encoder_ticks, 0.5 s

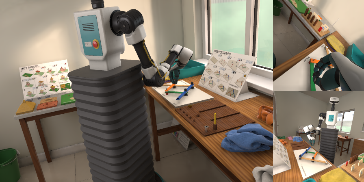R joints 14 5 100 40 -97 -60, 442 -157 129, 0 0 -100, 33 94 0, 8, tips 15 36 124, 24 59 125, 7 60 125, -10 43 56, -22 42 51. Torso joints 443. Base. Camera -890 -909 634, 73 60 -34, 60 -79 -12
2202,2107,3190,2506,941,1365,8,15,36,124,24,59,125,7,60,125,-10,43,56,-22,42,51,443,0,0,2048

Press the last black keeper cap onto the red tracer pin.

2201,2108,3191,2507,942,1365,0,17,59,115,22,48,121,6,47,120,-10,43,56,-21,41,52,443,0,0,2165
